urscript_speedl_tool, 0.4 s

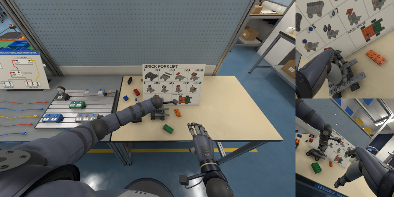R 203 543 219, 0 77 64, 0 -64 77, 96, tips 15 -12 123, 21 106 124, 4 106 125, -13 107 122, -28 104 102. L 100 677 476, 19 98 -5, -5 -4 -100, 10, tips 17 -29 106, 18 -65 108, 7 -44 73, -10 -41 63, -22 -40 57. Base. Head 15 50. Camera 1508, 0 76 65, 100 0 0

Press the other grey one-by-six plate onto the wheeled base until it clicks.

speedl(in_tool([0.000, 0.000, 0.000, 0.00, 0.00, 0.00]), a=5) # right
rq_move(0) # right
set_thumb([0.000, 0.000, 0.000]) # right
set_index([0.000, 0.000, 0.000]) # right
set_middle([0.000, 0.000, 0.000]) # right
set_ring([0.000, 0.000, 0.000]) # right
set_little([0.000, 0.000, 0.000]) # right
speedl(in_tool([0.007, 0.001, -0.034, 0.00, 0.00, 0.00]), a=5) # left
rq_move(228) # left
set_thumb([0.000, 0.000, 0.000]) # left
set_index([0.000, 0.000, 0.000]) # left
set_middle([0.000, 0.000, 0.000]) # left
set_ring([0.000, 0.002, 0.005]) # left
set_little([0.000, 0.000, 0.005]) # left
set_base([0.000, 0.000, 0.000])
set_head([0.00, 0.00])
